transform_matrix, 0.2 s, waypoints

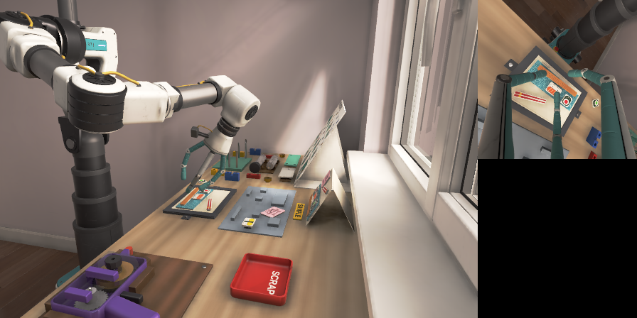R 391 5 62, -55 -3 -83, -28 95 15, 53, tips 0 -33 200, 28 16 200, -29 16 200. Base. Camera 871 -794 395, -36 89 -27, 93 38 -1
matrix: -0.785 -0.279 -0.554 0.391 -0.313 0.949 -0.034 0.005 0.535 0.147 -0.832 0.062; gripper: 0.053; thumb: 0.000 -0.033 0.200; index: 0.028 0.016 0.200; middle: -0.029 0.016 0.200
base: 0.000 0.000 0.000

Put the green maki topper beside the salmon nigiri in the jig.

matrix: -0.798 -0.192 -0.571 0.381 -0.255 0.966 0.032 0.030 0.546 0.171 -0.820 0.068; gripper: 0.041; thumb: 0.000 -0.028 0.199; index: 0.022 0.013 0.199; middle: -0.022 0.013 0.199
